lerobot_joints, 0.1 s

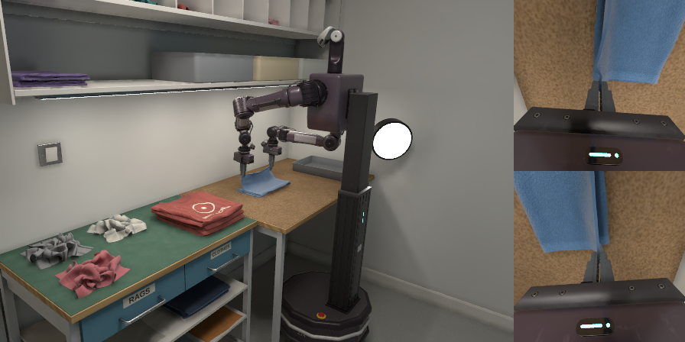R joints 9 -1 -13 88 2 -95 -80, 494 -138 903, 2 0 -100, 100 0 2, 3. L joints 75 29 -106 81 -64 -11 51, 496 145 904, 3 1 -100, -100 0 -3, 3. Torso joints 884. Base. Camera -779 1760 1517, 57 -78 -28, -80 -60 3
{"right_j1.pos": 8.5, "right_j2.pos": -1.2, "right_j3.pos": -12.7, "right_j4.pos": 88.1, "right_j5.pos": 2.4, "right_j6.pos": -95.2, "right_j7.pos": -79.9, "right_grip.pos": 2, "left_j1.pos": 75.0, "left_j2.pos": 29.0, "left_j3.pos": -105.5, "left_j4.pos": 80.6, "left_j5.pos": -64.3, "left_j6.pos": -11.2, "left_j7.pos": 51.2, "left_grip.pos": 2, "t1.pos": 884.0, "forward.pos": 0.0, "left.pos": 0.0, "turn_left.pos": 0.0}

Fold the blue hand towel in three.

{"right_j1.pos": 3.6, "right_j2.pos": 0.5, "right_j3.pos": -14.1, "right_j4.pos": 97.5, "right_j5.pos": 2.7, "right_j6.pos": -97.0, "right_j7.pos": -78.8, "right_grip.pos": 2, "left_j1.pos": 77.1, "left_j2.pos": 33.5, "left_j3.pos": -105.6, "left_j4.pos": 91.2, "left_j5.pos": -65.2, "left_j6.pos": -15.4, "left_j7.pos": 56.4, "left_grip.pos": 1, "t1.pos": 884.0, "forward.pos": -0.1, "left.pos": -0.1, "turn_left.pos": 0.0}
